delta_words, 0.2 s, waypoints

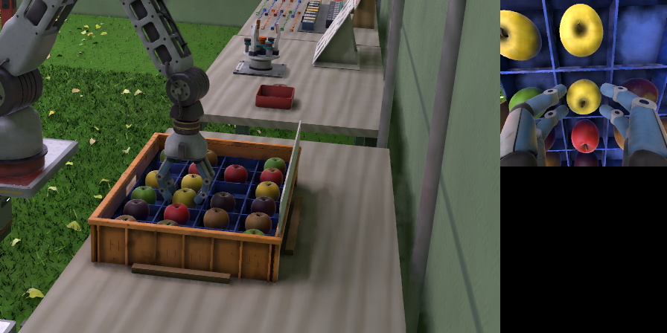R -107 722 1708, 0 100 0, 99 0 -14, 50, tips 18 -33 146, 18 33 146, -18 33 146, -18 -33 146. Base. Camera 797, 2 35 93, 100 -6 0

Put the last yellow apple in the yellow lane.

R down 5 tipaway 0 close 7t500504500i500496500m500496500r500505500
